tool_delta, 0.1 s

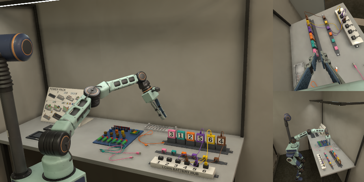R 131 593 1602, 47 87 -15, -46 10 -88, 17. Base. Camera 1644, -2 26 97, 100 6 0

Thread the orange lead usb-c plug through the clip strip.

R495507496516484516501 B500500500
